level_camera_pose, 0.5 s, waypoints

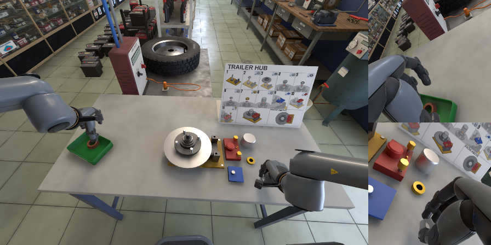R 301 573 218, 0 100 0, 32 0 95, 15, tips 17 31 123, 25 61 124, 6 64 125, -13 42 57. L -320 443 350, 0 100 1, 29 1 -96, 29, tips 18 -16 108, 27 -78 109, 6 -44 75, -13 -40 66. Head -2 49. Camera 1480, 0 75 66, 100 0 0
R575643305500600500532500595015t500500500i500500500m500500500r500500500 L420611338500600501529501404029t500500500i500500500m500500500r500500500 E500500

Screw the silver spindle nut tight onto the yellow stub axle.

R564635312500600500532500595000t501517495i499492498m500489496r500499501 Lt500501500
